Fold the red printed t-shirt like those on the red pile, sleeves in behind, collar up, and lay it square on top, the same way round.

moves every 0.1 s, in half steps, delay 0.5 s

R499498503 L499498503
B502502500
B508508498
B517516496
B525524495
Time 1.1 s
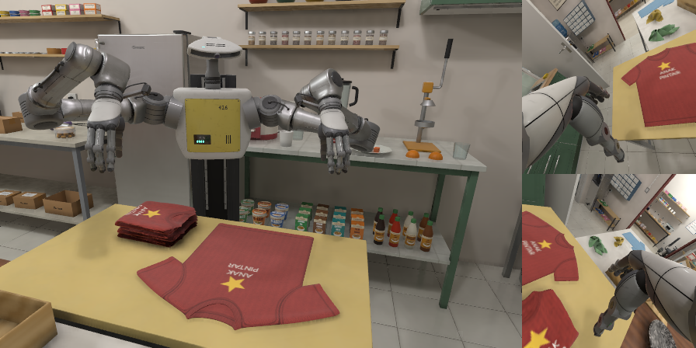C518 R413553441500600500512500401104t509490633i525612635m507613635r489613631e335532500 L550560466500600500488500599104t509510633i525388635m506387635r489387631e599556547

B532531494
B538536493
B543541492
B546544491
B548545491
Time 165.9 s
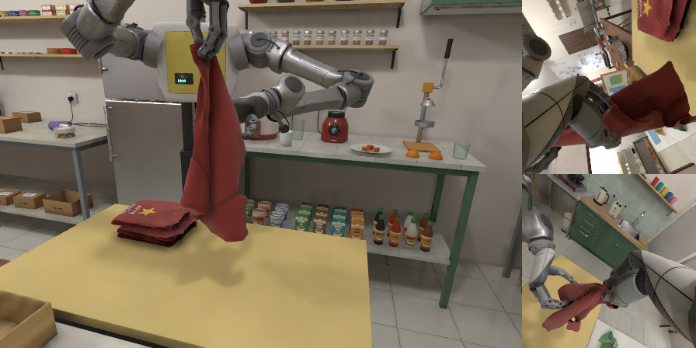C518 R477491414500600500596500473000t517542635i526553635m508554636r489551632e394479471 L485535429482534408598500481055t512487634i524415636m506417636r489417631e582512530

Rt504535483 Lt501496500i500505500m500506500r500505500
Rt504535483 Lt501496500i500505500m500506500r500505500
Rt504535483 Lt501496500i500505500m500506499r500505500
Rt504535483 Lt501495500i500506500m500506499r500505500
Rt504535483 Lt501495500i500506500m500506500r500505500
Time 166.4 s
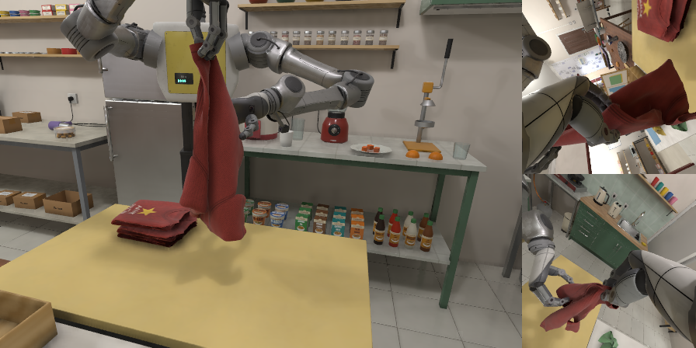C518 R477491414500600500596500473000t517542635i526553635m508554636r489551632e394479471 L485535429482534408598500481039t514480634i524423636m506426636r489425631e582512530

Rt504535483 Lt501495500i500506500r500505500
Rt504535483 Lt501495500i500506500m500505500r500505500
Rt504535483 Lt501495500i500506500m500505500r500505500
Rt504535483 Li500506500m500505500r500505500
Rt504535483 Lt501495501i500506500m500505500r500505500
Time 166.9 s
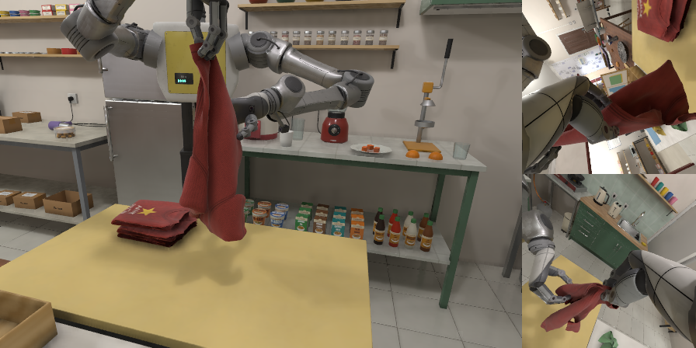C518 R477491414500600500596500473000t517542635i526553635m508554636r489551632e394479471 L485535429482534408598500481024t515473634i524431636m506436635r489432631e582512530

Rt504535483 Lt501495500i500506499m500506499r500505500
Rt504535483 Lt501495500i500507499r500505500
Rt504535483 Lt501493500m500503500r500505500
Rt504535483 Lr500504500
Rt504535483 Lt501492498m500503499
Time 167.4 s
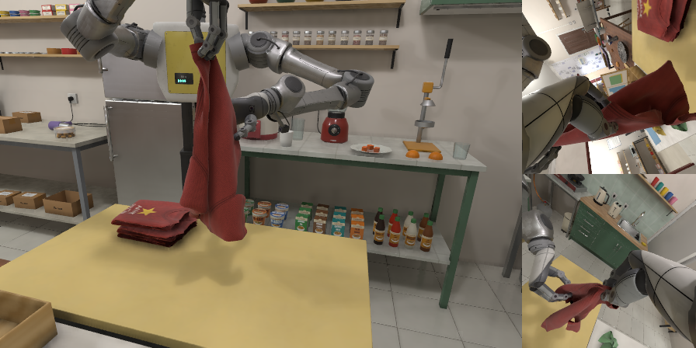C518 R477491414500600500596500473000t517542635i526553635m508554636r489551632e394479471 L485535429482534408598500481008t516466634i525440636m506443636r489440631e582512530

Rt504535483 Lt503479493i497512496m500508496
Rt504535483 Lt504467486i495518492m499511494
Rt504535483 Lt505463483i494520490m499513493
Rt504535483 Lt505463483
Rt504535483 Lt505464484
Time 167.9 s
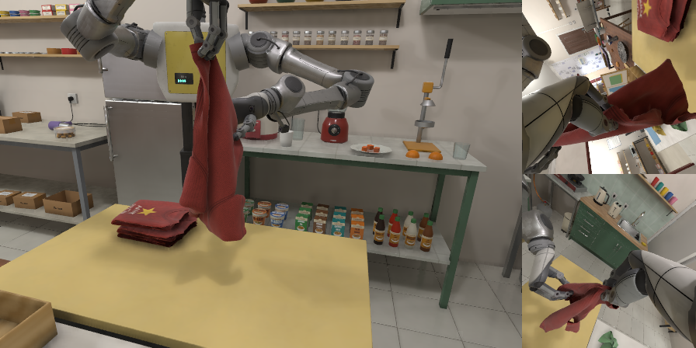C518 R477491414500600500596500473000t517542635i526553635m508554636r489551632e394479471 L485535429482534408598500481002t516464636i525445636m506446637r489448632e582512530

R496498505t504535483 L498496508504500500500t505464484
R496500505t504535483 L498494516511500498500t505464484
R496502505t504535483 L500490522517502496500t505464484
R496504505t504535483 L499488524521502496500t505464484
R494506506t504535483 L498486527525502494500t505464484
R494506506t504535483 L498486530527502494500t505464484
R494508506t504535483 L501484531529502493500t505464484
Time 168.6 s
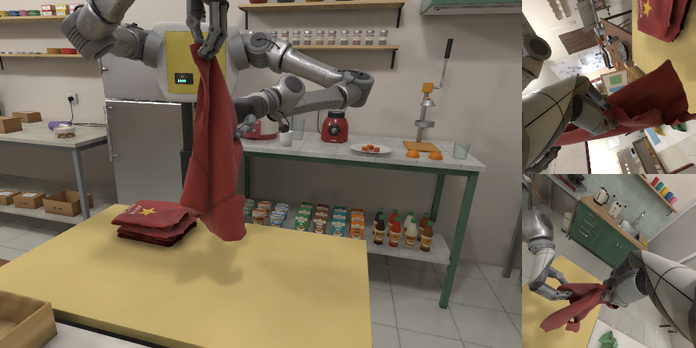C518 R477491414500600500596500473000t517542635i526553635m508554636r489551632e393479471 L485535430482536408598500481000t516462635i526447635m507446637r489449632e582511530

R496508505t504535483 L502484532532502494500t505464484
R496508505t504535483 L500482533532502494500t505464484
R494510506t504535483 L500480533533502493500t505464484
R494510506t504535483 L500478533535502492500t505464484
R494510506t504535483 L499476532535502492500t505464484
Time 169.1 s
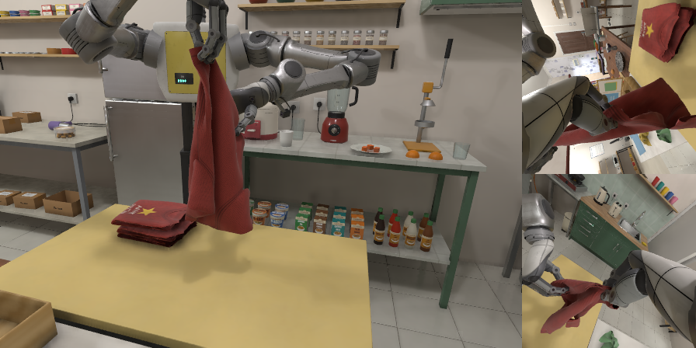C518 R476493415500600500596500473000t517542635i526553635m508554636r489551632e392481471 L486533436483553417598500480000t516461635i526447635m507446637r489449632e585492527

R494512506t504535483 L496476531534504490500t505464484
R496514505t504535483 L496474531534504490500t505464484
R496514505t504535483 L498472530534504490500t505464484
R496512505t504535483 L497470528535504492500t505464484
R494512506t504535483 L496472527532504491500t505464484
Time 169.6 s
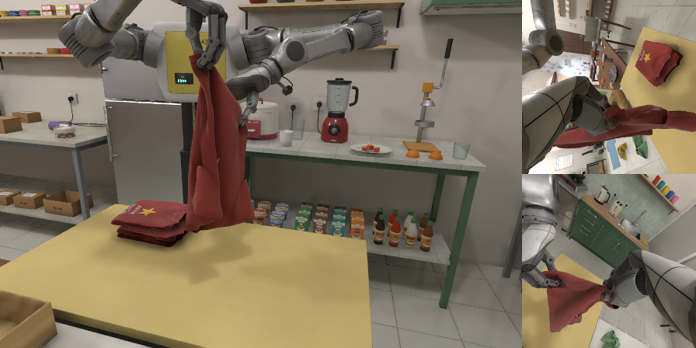C518 R476496415500600500596500473000t517542635i526553635m508554636r489551632e391484471 L487529445486576436598500478000t516461635i526447635m507446637r489449632e583465524

R494514506t504535483 L496472524531504492500t505464484
R495512503t504535483 L497474521528502492500t504465484
R495510503t504535483 L497474518525502494500t504465484
R496510505t504535483 L498476516522502493500t504465484e481490479
R496510505t504535483 L497480514520502494500t504465484e481490479
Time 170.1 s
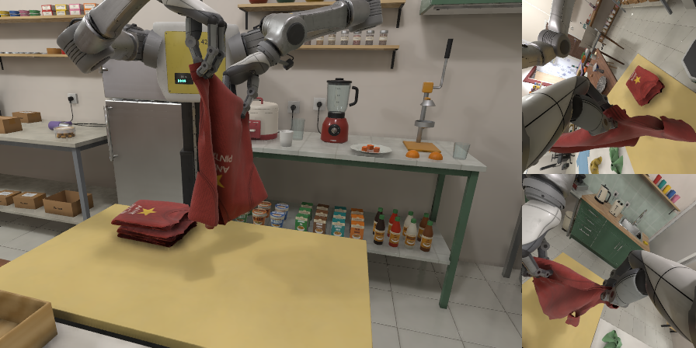C518 R475500416500600500596500473000t517542635i526553635m508554636r489551632e390487472 L488524454491592463597500475000t517461635i526447635m507446637r489449632e579454521

Rt504535483 L498486511512502497500t504465484
R498500504t504535483 L497494507t504465484
Rt504535483 L497496502502500499500t504465484
Rt504535483 L497498502t504465484
Rt504535483 Lt504465484
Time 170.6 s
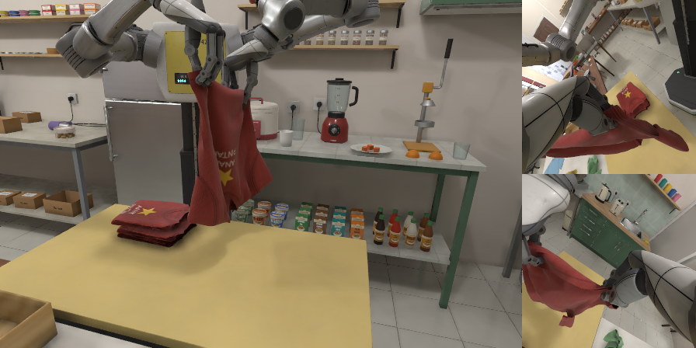C518 R475504416500600500596500473000t517542635i526553635m508554636r489551632e389490472 L489518460496599486596500473000t517461635i526447635m507446637r489449632e575451517

Rt504535483 Lt504465484
Rt504535483 Lt504465484
Rt504535483 Lt504465484
Rt504535483 Lt504465484
Rt504535483 Lt504465484
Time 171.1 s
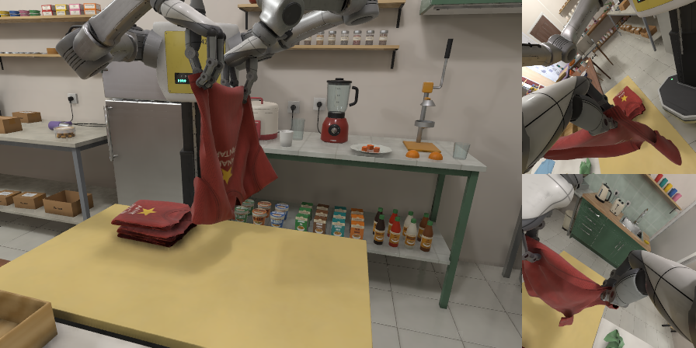C518 R475504417500600500596500473000t517542635i526553635m508554636r489551632e389491472 L489516461497600492596500473000t517461635i526447635m507446637r489449632e574450516

Rt504535483 Lt504465484
Rt504535483 Lt504465484
Rt504535483 Lt504465484
Rt504535483 Lt504465484
Rt504535483 Lt504465484
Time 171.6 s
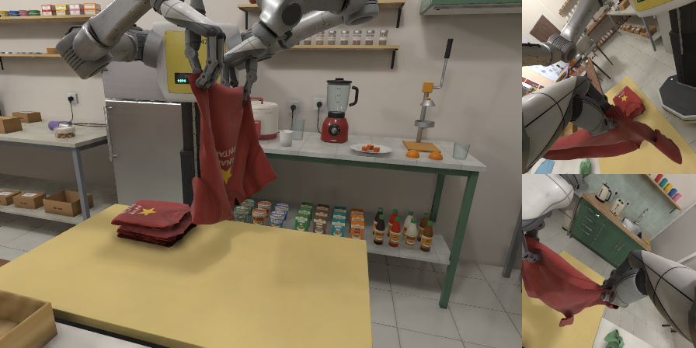C518 R475504417500600500596500473000t517542635i526553635m508554636r489551632e389491472 L489516461498600492596500473000t517461635i526447635m507446637r489449632e574450516

Rt504535483 Lt504465484
Rt504535483 Lt504465484
Rt504535483 Lt504465484
Rt504535483 Lt504465484
Rt504535483 Lt504465484
Rt504535483 Lt504465484
Rt504535483 Lt504465484
Rt504535483 Lt504465484
Rt504535483 Lt504465484
Rt504535483 Lt504465484 B501503500
Rt504535483 Lt504465484 B504510500
Rt504535483 L501498502t504465484 B509520501
Rt504535483 Lt504465484 B513531502
Rt504535483 Lt504465484 B516540502
R510502501t504535483 Lt504465484 B520547502
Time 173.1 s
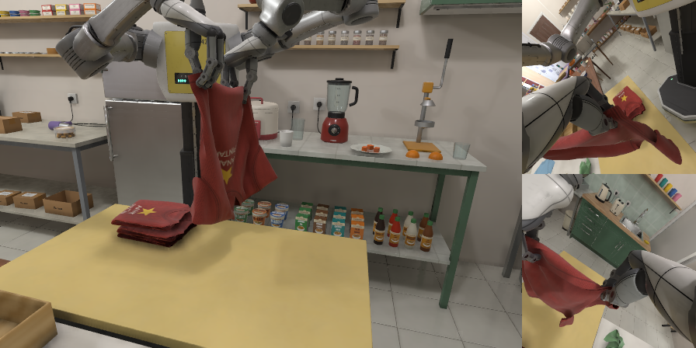C518 R475504417500600500596500473000t517542635i526553635m508554636r489551632e389491472 L489516461498600492596500473000t517461635i526447635m507446637r489449632e574450516

Rt504535483 Lt504465484 B523553503
Rt504535483 Lt504465484 B524557503
Rt504535483 Lt504465484 B525560502
Rt504535483 Lt504465484 B525560503
Rt504535483 Lt504465484 B524559503
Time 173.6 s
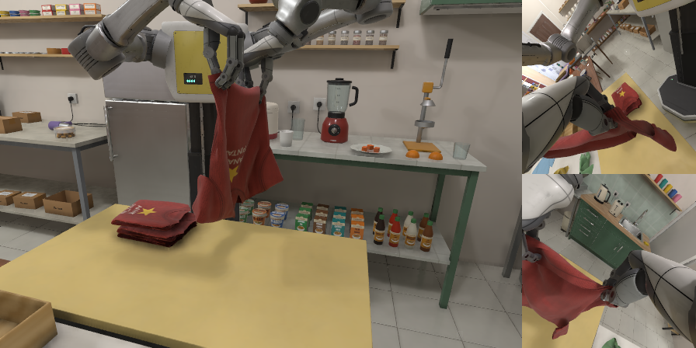C518 R487504412500600500596500473000t517542635i526553635m508554636r489551632e402490467 L501516456498600492596500473000t517461635i526447635m507446637r489449632e587450511

Rt504535483 Lt504465484 B523556503
Rt504535483 Lt504465484 B522552502
Rt504535483 Lt504465484 B519544502
Rt504535483 Lt504465484 B515535502
Rt504535483 Lt504465484 B511526502
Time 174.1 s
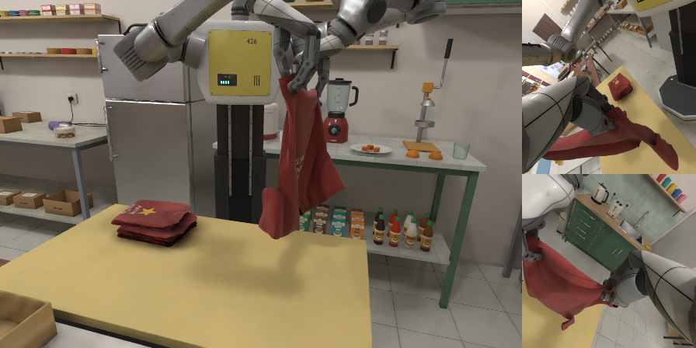C518 R521505401500600500597500474000t517542635i526553635m508554636r489551632e435491455 L535516445498600492597500474000t517461635i526447635m507446637r489449632e619450501

Rt504535483 Lt504465484 B506516501
Rt504535483 Lt504465484 B502507500
Rt504535483 Lt504465484
Rt504535483 Lt504465484
Rt504535483 Lt504465484
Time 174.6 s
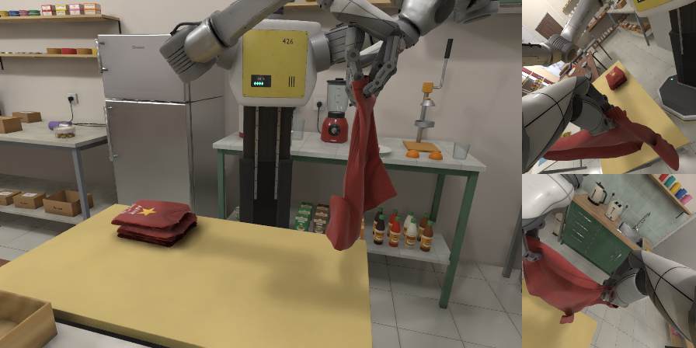C518 R550505391499600500597501475000t517542635i526553635m508554636r489551632e461491445 L563516436497600492597500475000t517461635i526447635m507446637r489449632e646450493

Rt504535483 Lt504465484
Rt504535483 Lt504465484
Rt504535483 Lt504465484
Rt504535483 Lt504465484
Rt504535483 Lt504465484
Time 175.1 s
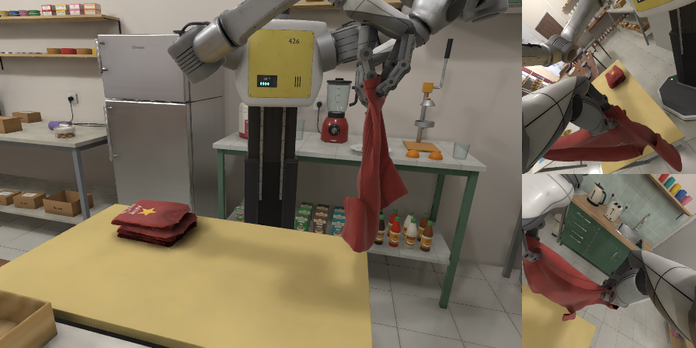C518 R553504391500600500597500475000t517542635i526553635m508554636r489551632e466491444 L566516436498600492597500475000t517461635i526447635m507446637r489449632e651450492

Rt504535483 Lt504465484
Rt504535483 Lt504465484
Rt504535483 Lt504465484
Rt504535483 Lt504465484
Rt504535483 Lt504465484
